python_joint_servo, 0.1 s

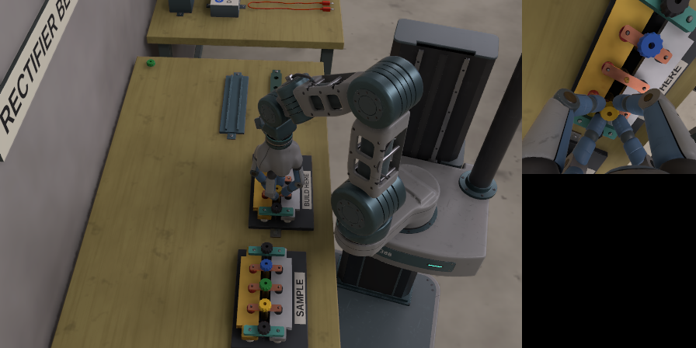R joints 30 88 -4 139 0 46 154, 90 -298 73, 0 1 -100, 3 100 1, 20, tips 0 -20 157, 21 0 158, 0 20 157, -19 0 158. Torso joints 582. Base. Camera 959 -83 1122, -64 -19 -75, -30 96 1
arm.servo_j([0.520, 1.531, -0.076, 2.419, 0.004, 0.807, 2.690])
arm.gripper.move(0.020)
arm.move_thumb(0.000, -0.020, 0.157)
arm.move_index(0.021, 0.000, 0.158)
arm.move_middle(0.000, 0.020, 0.157)
arm.move_ring(-0.019, 0.000, 0.158)
torso.move(0.582)
base.move(0.000, 0.000, 0.000)

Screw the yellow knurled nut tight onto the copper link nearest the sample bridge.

arm.servo_j([0.517, 1.529, -0.070, 2.417, 0.006, 0.801, 2.899])
arm.gripper.move(0.006)
arm.move_thumb(0.000, -0.009, 0.153)
arm.move_index(0.005, -0.002, 0.150)
arm.move_middle(-0.001, 0.005, 0.150)
arm.move_ring(-0.001, -0.002, 0.149)
